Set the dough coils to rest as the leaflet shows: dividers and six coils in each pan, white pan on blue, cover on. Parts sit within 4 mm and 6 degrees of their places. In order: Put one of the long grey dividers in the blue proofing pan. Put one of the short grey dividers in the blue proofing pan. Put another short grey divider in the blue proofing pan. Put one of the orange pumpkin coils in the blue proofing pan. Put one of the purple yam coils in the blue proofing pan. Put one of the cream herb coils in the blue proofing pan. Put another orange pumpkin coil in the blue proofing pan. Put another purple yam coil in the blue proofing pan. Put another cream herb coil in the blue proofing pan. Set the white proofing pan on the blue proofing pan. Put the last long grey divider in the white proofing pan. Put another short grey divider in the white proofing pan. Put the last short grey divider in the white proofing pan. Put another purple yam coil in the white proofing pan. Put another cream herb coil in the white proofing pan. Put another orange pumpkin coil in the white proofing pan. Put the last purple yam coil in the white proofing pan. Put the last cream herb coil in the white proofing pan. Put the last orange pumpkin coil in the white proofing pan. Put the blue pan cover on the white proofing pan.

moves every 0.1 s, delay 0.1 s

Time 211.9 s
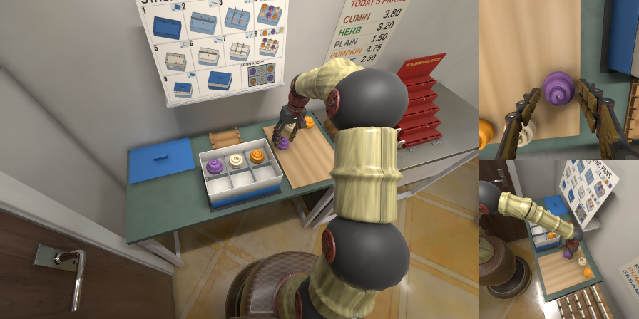C555 R549678400493600497404493472069e550554312

hold
R500498500501500500467
hold
hold
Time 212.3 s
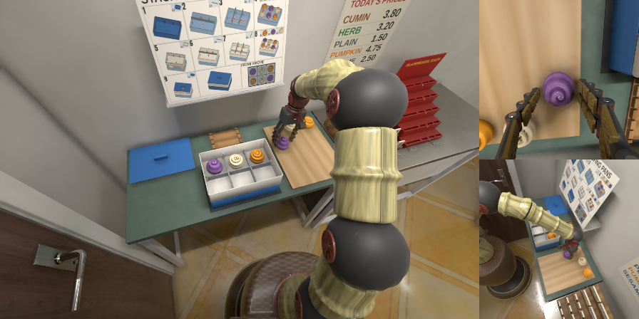C555 R549678401493600498404493472069e550554312

hold
hold
hold
hold
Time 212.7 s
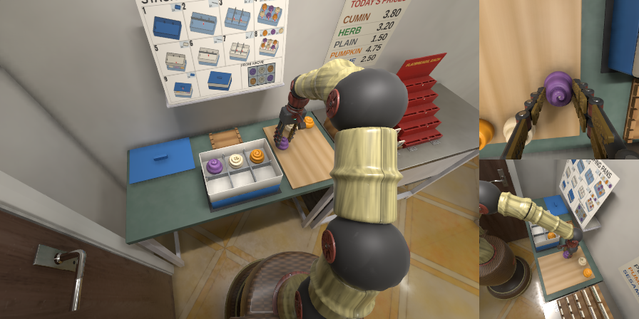C555 R549678401493600498404493471045e550554312

hold
R501499499500500500497
hold
hold
hold
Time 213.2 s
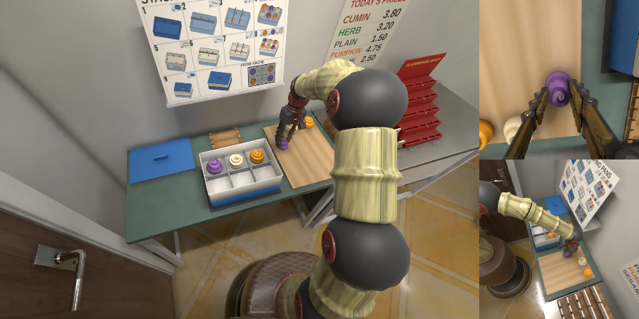C555 R549678401493600498404493471037e550554312

hold
hold
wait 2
R500487499
R500474498
